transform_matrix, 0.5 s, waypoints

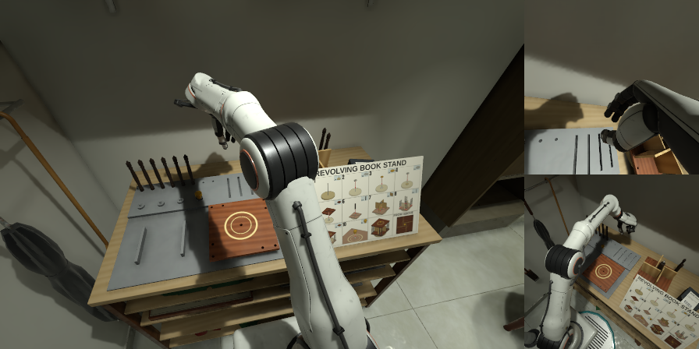R 800 131 1056, 0 -1 -100, 86 -50 1, 29, tips 22 41 177, 34 91 178, 9 91 178, -14 57 94, -30 55 84. Base. Camera 24 141 1568, 72 -14 -67, -19 -98 0
matrix: 0.504 0.864 0.000 0.800 0.864 -0.504 -0.012 0.131 -0.011 0.006 -1.000 1.056; gripper: 0.029; thumb: 0.022 0.041 0.177; index: 0.034 0.091 0.178; middle: 0.009 0.091 0.178; ring: -0.014 0.057 0.094; little: -0.030 0.055 0.084
base: 0.000 0.000 0.000

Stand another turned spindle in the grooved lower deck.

matrix: 0.342 0.940 0.002 0.805 0.940 -0.342 -0.007 0.314 -0.006 0.004 -1.000 1.036; ring: -0.014 0.058 0.093
